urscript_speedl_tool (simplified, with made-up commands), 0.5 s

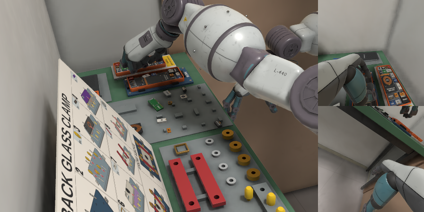R 227 731 1050, 9 100 2, -99 9 -4, 119, tips 21 -14 152, 30 130 154, 6 130 154. L -101 504 1024, -4 84 54, 95 -13 27, 8, tips 24 -38 134, 27 -78 135, 9 -54 93. Base. Camera 1407, -6 54 84, 99 11 0

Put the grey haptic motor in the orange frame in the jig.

right: speedl(in_tool([0.000, 0.000, 0.000, 0.00, 0.00, 0.00]), a=5)
right: rq_move(0)
right: set_thumb([0.000, 0.000, 0.000])
right: set_index([0.000, 0.000, 0.000])
right: set_middle([0.000, 0.000, 0.000])
left: speedl(in_tool([-0.065, 0.032, -0.060, 0.04, -0.15, -0.03]), a=5)
left: rq_move(245)
left: set_thumb([0.000, -0.006, -0.002])
left: set_index([0.000, 0.005, -0.003])
left: set_middle([0.000, 0.000, 0.000])
set_base([0.000, 0.000, 0.000])
